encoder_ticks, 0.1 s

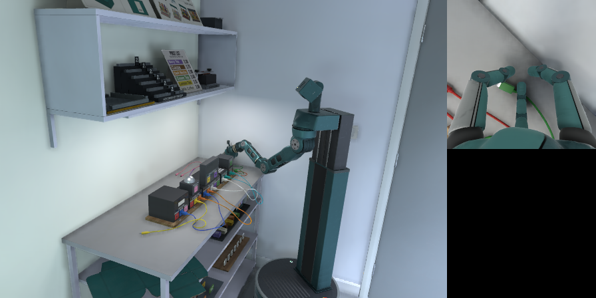R joints 79 44 69 30 -56 115, 244 -667 867, 1 -57 -82, -87 40 -29, 27, tips 0 -22 153, 19 11 152, -19 11 152. Torso joints 554. Base. Camera 1111 1434 1671, -35 -89 -30, -93 36 4
2944,2545,2837,2392,1408,3360,27,0,-22,153,19,11,152,-19,11,152,554,0,0,2048

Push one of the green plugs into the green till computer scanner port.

2923,2525,2876,2367,1401,3391,28,0,-22,153,19,11,152,-20,11,152,554,0,0,2048
